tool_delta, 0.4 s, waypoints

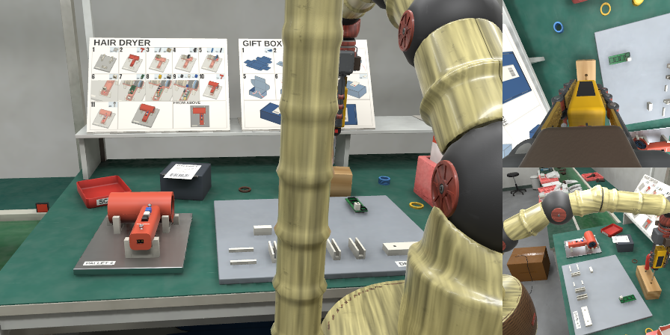R 239 252 1192, 0 100 1, -7 0 -100, 41. Base. Camera 475, 0 32 95, 100 -1 0

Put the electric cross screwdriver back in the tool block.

R500501522500500500490 B500500500
